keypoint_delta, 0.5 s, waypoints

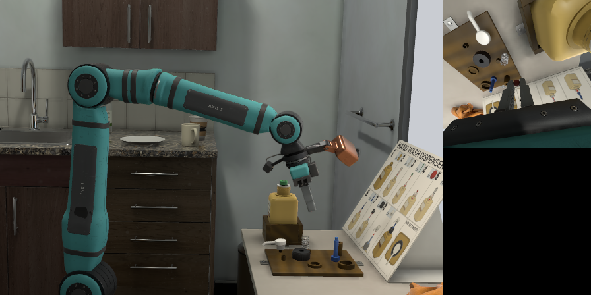R 253 420 1696, 33 94 -4, 13 0 99, 12. Camera 549, 0 16 99, 100 -3 0

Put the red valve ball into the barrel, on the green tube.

R445421585500501515492501506
